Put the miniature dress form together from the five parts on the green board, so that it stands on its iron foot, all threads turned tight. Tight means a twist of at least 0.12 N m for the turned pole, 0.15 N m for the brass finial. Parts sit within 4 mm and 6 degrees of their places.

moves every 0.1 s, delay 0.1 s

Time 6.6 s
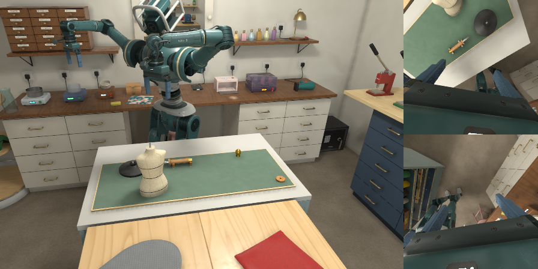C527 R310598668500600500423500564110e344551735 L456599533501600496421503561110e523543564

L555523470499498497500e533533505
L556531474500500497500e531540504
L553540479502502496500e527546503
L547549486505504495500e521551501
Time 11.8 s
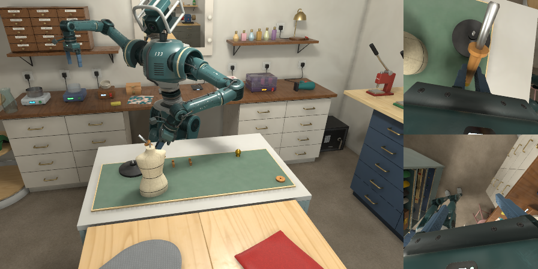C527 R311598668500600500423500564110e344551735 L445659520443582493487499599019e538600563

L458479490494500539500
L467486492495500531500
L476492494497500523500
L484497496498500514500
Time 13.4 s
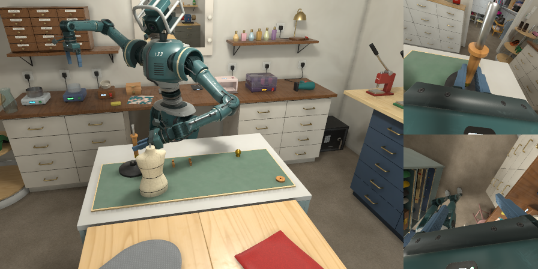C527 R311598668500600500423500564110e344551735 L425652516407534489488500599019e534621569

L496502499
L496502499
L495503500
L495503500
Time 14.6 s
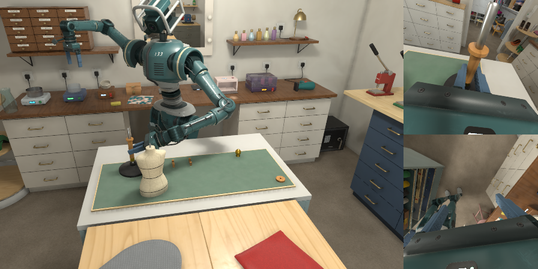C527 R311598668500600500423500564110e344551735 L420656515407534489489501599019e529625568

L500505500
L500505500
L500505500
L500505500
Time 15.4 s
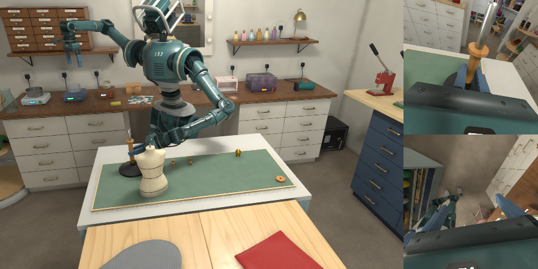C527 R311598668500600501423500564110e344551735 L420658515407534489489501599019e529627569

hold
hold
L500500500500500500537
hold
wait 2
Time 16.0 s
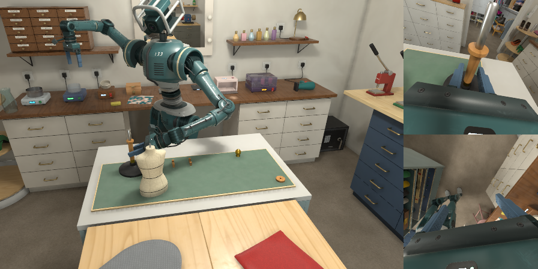C527 R311598668500600500423500564110e344551735 L420658515407534489489501599036e528627569

hold
hold
hold
hold
L500495500500500500496
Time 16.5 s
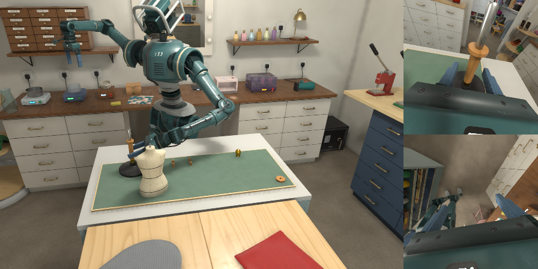C527 R311598668500600500423500564110e344551735 L420658515407534489489501599056e528627569

L500489500500499498500
L499483500501498494500
L499480500502496489500
L499482500504495484500
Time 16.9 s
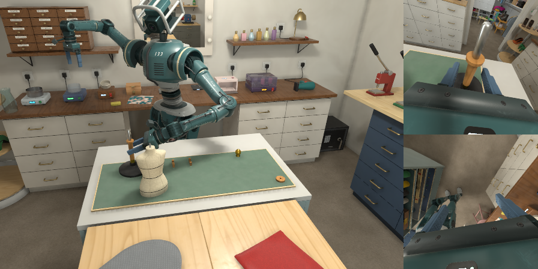C527 R311598668500600500423500564110e344551735 L420652515409540487486500599052e530622566

L500485500505493480500
L501489500506492477500
L502491499509489471500
L503493499511487466500
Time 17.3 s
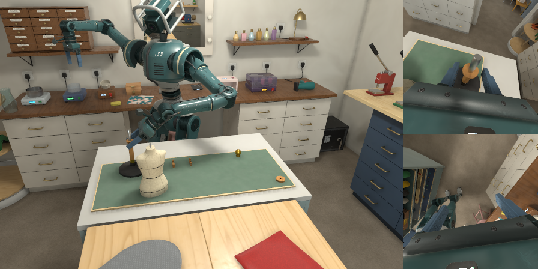C527 R311598668500600500423500564110e344551735 L420646515428567483476499597052e529608558

L503492499513486463500
L504491500515486463500
L503491502515488467500
L502491504513490473500
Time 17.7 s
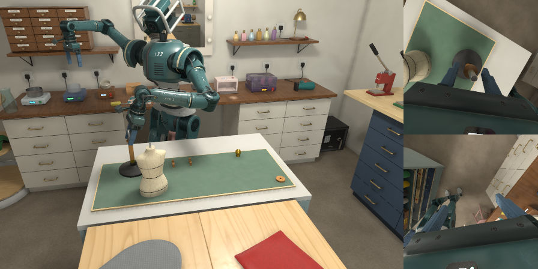C527 R311598668500600501423500564110e344551735 L422642514474596489456499590052e508608547

L502494504509493481500
L501496503506496488500
hold
hold
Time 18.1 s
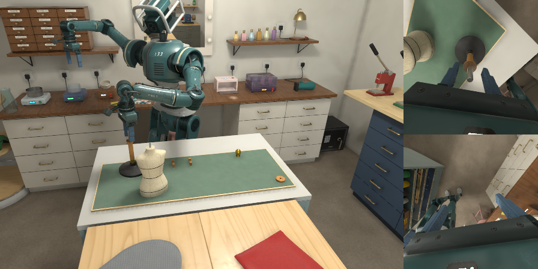C527 R310598668500600501423500564110e344551735 L423640515499600499448500585052e491604543

L500500500500500500500
L500500500
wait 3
L500502500500500500488
L500504499500500499500
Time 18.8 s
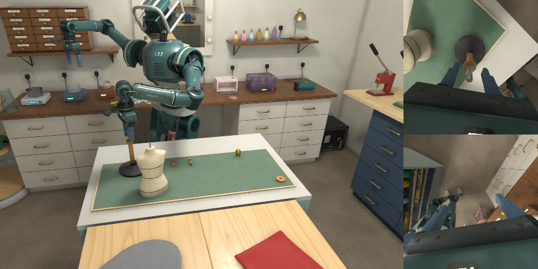C527 R311598668500600500423500564110e344551735 L422640515500600499447500585052e490604543

L501507499
L500508499
L500510499
L500510499
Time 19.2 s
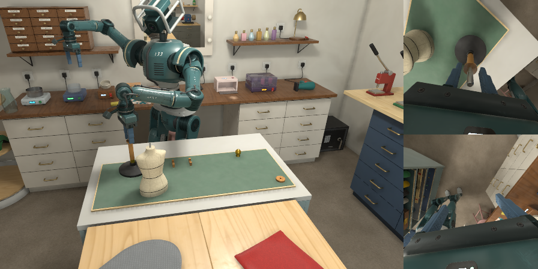C527 R311598668500600500423500564110e344551735 L423643515501600499447501585040e490605543

L500508500
L500505500
L500502500500500499500
hold
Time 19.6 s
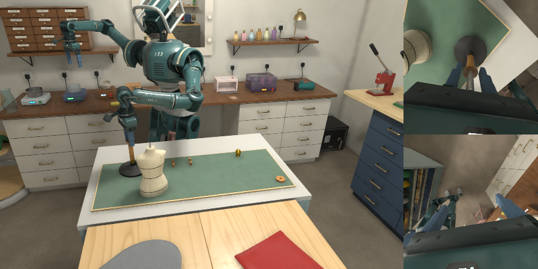C527 R311598668500600500423500564110e344551735 L423646515501600499447501585040e490606544

hold
L500500500500500500460
hold
hold
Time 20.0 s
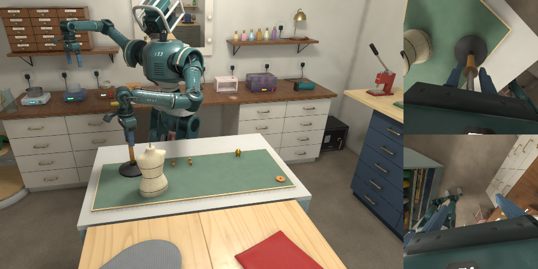C527 R311598668500600500423500564110e344551735 L423646515502600500447501585035e490606544

L500500500
L500500500500503500500
L500500500500520500500
L500500500501539500500
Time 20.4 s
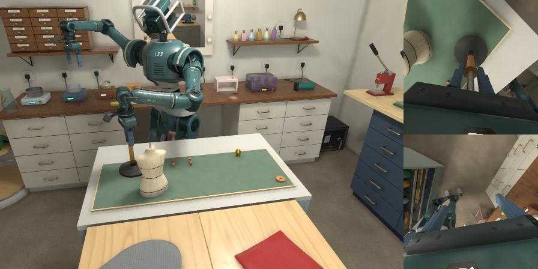C527 R311598668500600500423500564110e344551735 L423646515502600500452501588031e490606544

L500500500501548500500
L500500500501549500500
L500500500501550500500e502492498
L500500500501549500500
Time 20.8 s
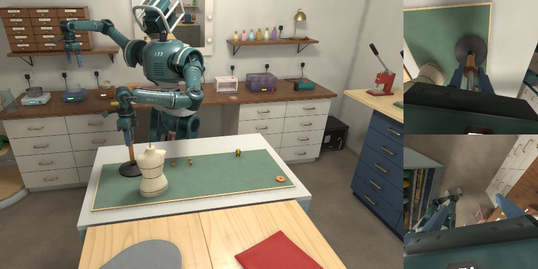C527 R311598668500600500423500564110e344551735 L423646515502600499519500598031e490605543

L500500499501550500500
L500500499501550500500
L500500499501550500500
L500500499501549500500
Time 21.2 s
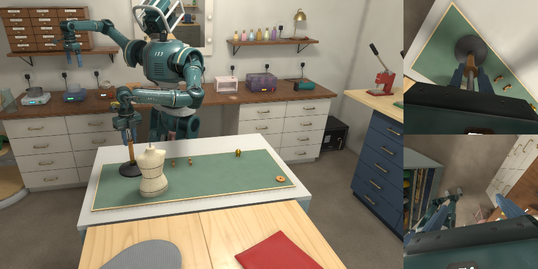C527 R311598668500600500423500564110e344551735 L423646515501600500580500560031e491603543

L500500499500550500500
L500500499500550499500
L500500499500549499500
L499500499500549500500e501494499
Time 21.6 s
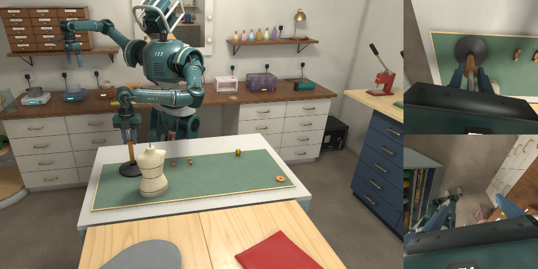C527 R311598668500600500423500564110e344551735 L423646515501600500600499490031e492602543

L499500499500549500500
L499500499500546500500
L499500499500530500500
hold
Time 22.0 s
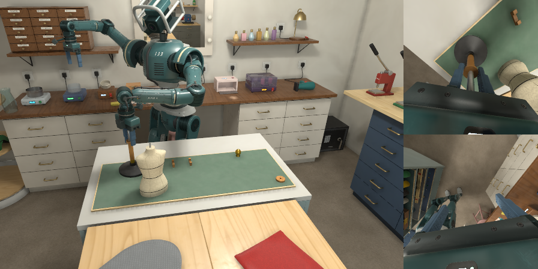C527 R311598668500600500423500564110e344551735 L423646515501600500571499430031e492600542

hold
hold
L498500499500500500510
L498500499500500500508
hold
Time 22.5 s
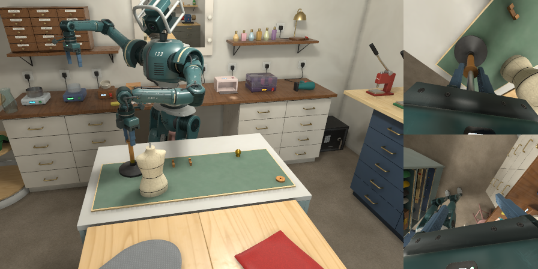C527 R311598668500600500423500564110e344551735 L423646515501600500568499427031e492600542

hold
L501500500500487500500
L501500500499465500500
L500500500499449500500
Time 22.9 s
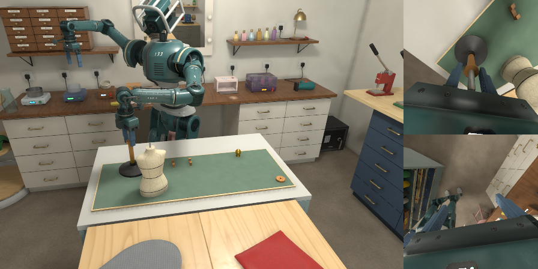C527 R311598668500600500423500564110e344551735 L423646515501600500570499428039e492600542

L500500500500445500500
L500500500500444500500e499501500
L500500500500443500500
L500500500500444500500
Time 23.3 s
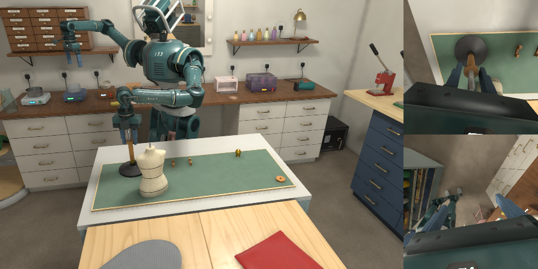C527 R311598668500600500423500564110e344551735 L423646515501600500600499503039e492601543

L500501500500444500500
L500501500500443500500
L500500500500444500500
L500499500500444500500
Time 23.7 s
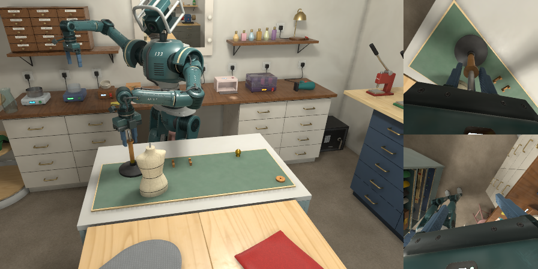C527 R311598668500600500423500564110e344551735 L423646515501600500565500576039e491603543

L500500500500444500500e499503501
L500500500500444500500
L500500500500443500500
L500501500500444500500
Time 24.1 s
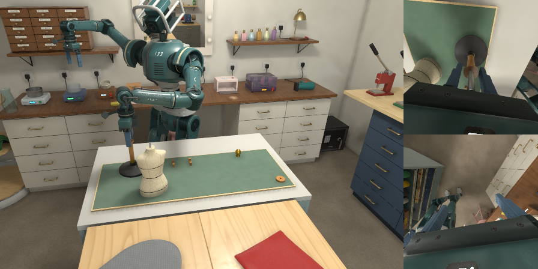C527 R311598668500600501423500564110e344550735 L423646515501600500487500599039e490605543

L500500500500444500500
L500500500500444500500e498504501
L500500500500444500500
L500500500500444500500
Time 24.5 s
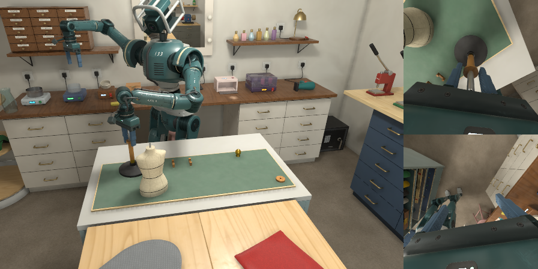C527 R311598668500600500423500564110e344551735 L423646515501600500418501557039e490608544

L500500500500444500500e499501500
L500500500500443500500e501497499
L500500500499443500500
L500500500500444500500e499503501
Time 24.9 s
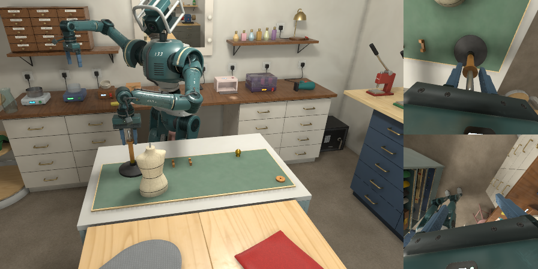C527 R311598668500600500423500564110e344551735 L423646515501600500403501477039e489608544

L500500500500444500500e501497499
L500500500500444500500
L500500500499443500500
L500500500500456500500
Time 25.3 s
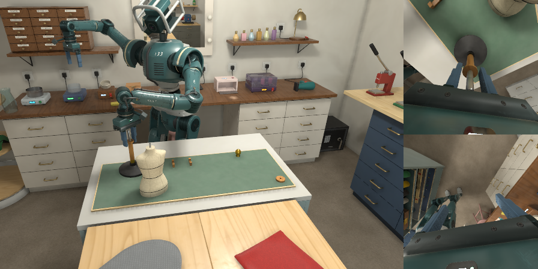C527 R311598668500600500423500564110e344551735 L423646514501600500451501413039e489608544

L500500500500479500500
L500500500500494500500
hold
L500500500500500500461
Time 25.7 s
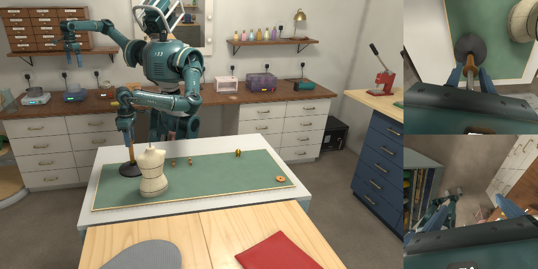C527 R311598668500600500423500564110e344551735 L423646514501600500489500401039e488610545

hold
hold
hold
L500500499500513500500e502495498
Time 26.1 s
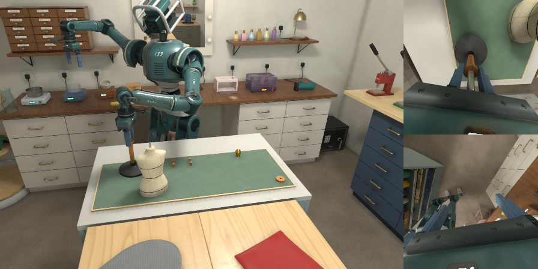C527 R311598668500600500423500564110e344551735 L423646515501600500489500401031e488610545

L500500500500535500500
L500500500500551500500
L500500499500556500500
L500500499500557500500
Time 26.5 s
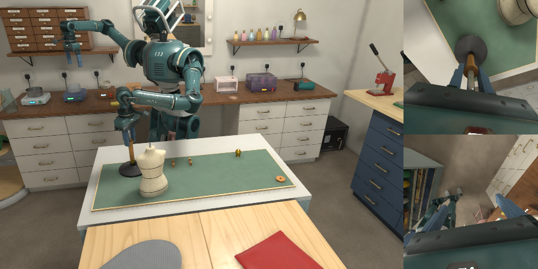C527 R311598668500600500423500564110e344551735 L423646515501600500448501414031e489608544

L500500499500556500500e503492498
L499500499500556500500
L499500499500557500500
L499500499501557500500
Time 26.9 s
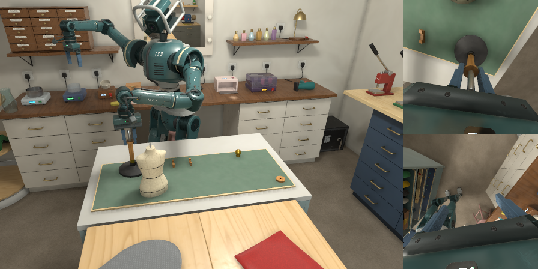C527 R311598668500600500423500564110e344551735 L423646515501600500402501481031e490606544

L499500499501556500500
L499500499500556500500
L499500499500557500500e502491498
L499500499500557500500
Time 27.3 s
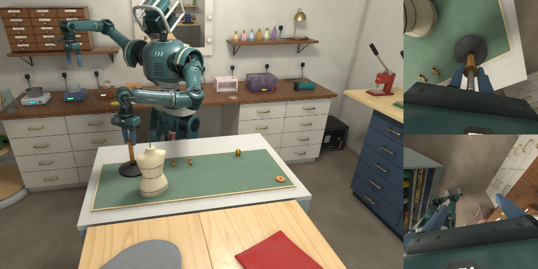C527 R311598668500600500423500564110e344551735 L423646515501600500420501560031e491604543

L499500499500556500500
L499500500500557500500
L499500500500557500500
L499500500500557500500
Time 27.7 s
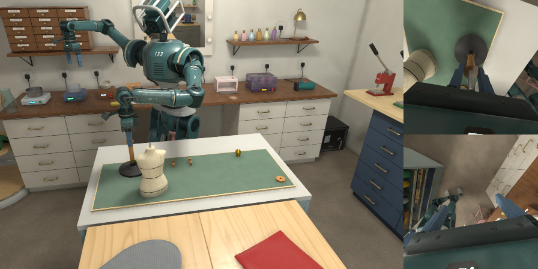C527 R311598668500600500423500564110e344551735 L423646515501600500491500600031e491601543

L499500500501556500500
L499500500501556500500
L499500500501556500500e501494499
L499500500501556500500
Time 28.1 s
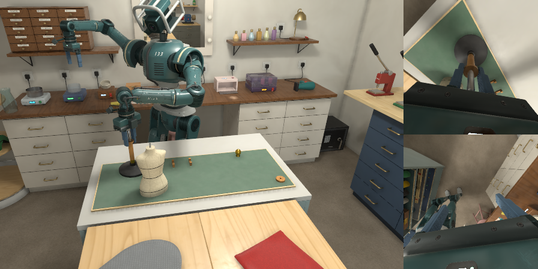C527 R311598668500600500423500564110e344551735 L423646515501600499568500573031e492601542

L499500500501557500500
L499500500500556500500
L499500500500556500500
L499500500500557500500
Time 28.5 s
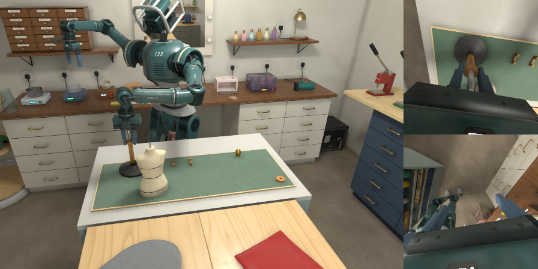C527 R311598668500600500423500564110e344551735 L423646515501600500600499499031e492599542

L499500500500557500500e500494499
L499500500500544500500
L500500500500522500500
hold
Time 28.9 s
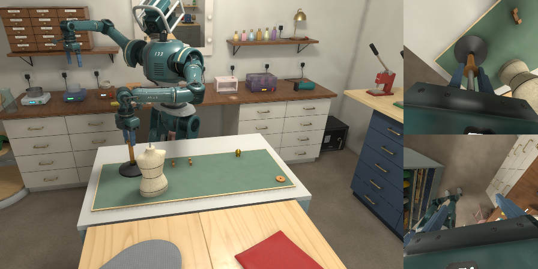C527 R311598668500600500423500564110e344551735 L423646515501600500571499430031e492597542

hold
L499500500500500500510
L499500500500500500508
hold
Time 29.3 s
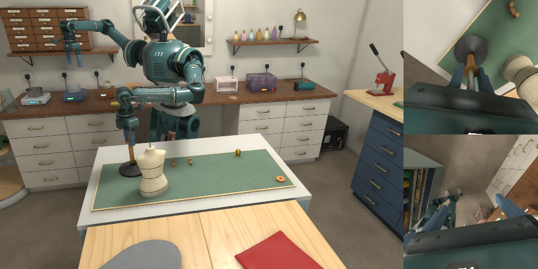C527 R311598668500600500423500564110e344551735 L423646515501600500567499426031e492597542

hold
L501500500500496500500
L501500500500477500500
L500501500500456500500
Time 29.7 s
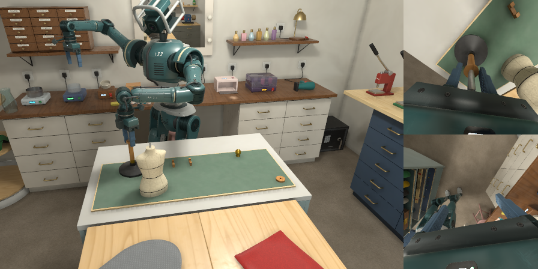C527 R311598668500600500423500564110e344551735 L423646515501600500569499427039e492597542

L500501500500446500500
L500500500500443499500
L500500500500444499500
L500500500500444500500e500500500
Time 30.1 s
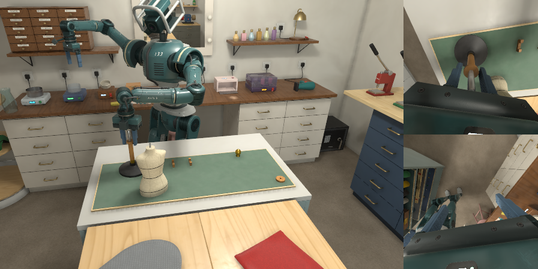C527 R311598668500600500423500564110e344551735 L423646515501600500600499492039e492599542

L500500500499443500500
L500499500499443500500
L500500500500444500500
L500500500500444500500
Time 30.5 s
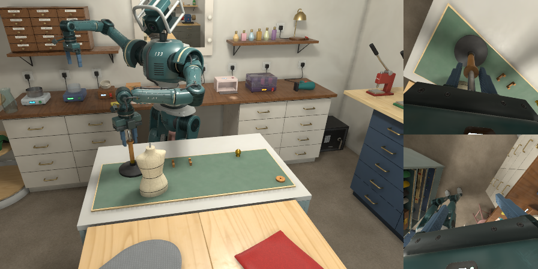C527 R311598668500600500423500564110e344551735 L423646515501600499573500568039e492600542

L500501500500444500500
L500500500500444500500e499501500
L500500500500444500500
L500500500500444500500
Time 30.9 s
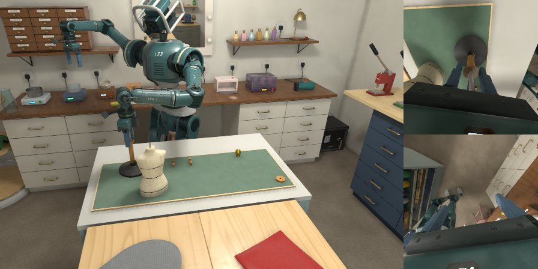C527 R311598668500600500423500564110e344551735 L423646515501600500498500600039e491601543

L500500500500444500500
L500500500500443500500
L500500500500444500500
L500500500500444500500
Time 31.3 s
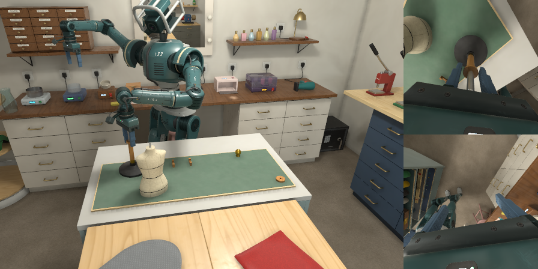C527 R311598668500600500423500564110e344551735 L423646515501600500425501566039e491603543

L500500500500443500500e500503501
L500500500500444500500
L501500500499444500500
L500501500499444500500
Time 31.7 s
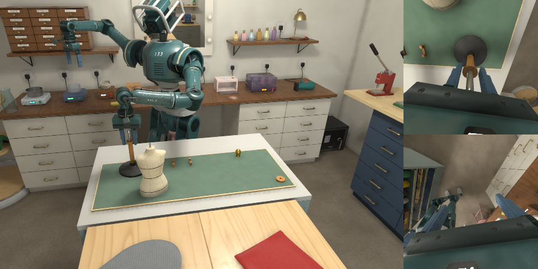C527 R311598668500600500423500564110e344551735 L423646515501600500401501489039e490605544

L500500500500443500500
L500500500500443500500e498504501
L500500500500444500500
L500500500500448500500
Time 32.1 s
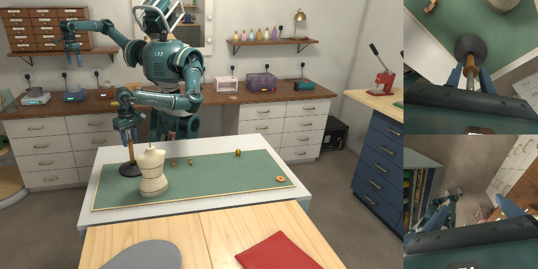C527 R311598668500600500423500564110e344551735 L423646515501600500442501419039e489608544

L500500500500466500500
hold
hold
L500500500500500500461
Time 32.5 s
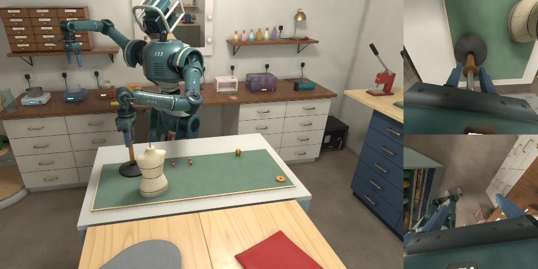C527 R311598668500600500423500564110e344551735 L423646515501600500489500401039e489610545

hold
hold
hold
L500500499500504500500
